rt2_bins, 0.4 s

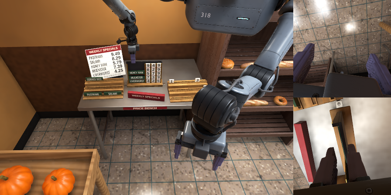R -133 -502 218, 0 0 -100, -94 -34 0, 22. L 568 -3 392, 0 0 -100, 0 -100 0, 94. Base. Camera 852 -40 857, -69 -26 -68, -34 94 -2

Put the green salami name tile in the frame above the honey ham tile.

0 151 113 144 128 128 130 196 128 128 128 128 128 128 0 128 128 128
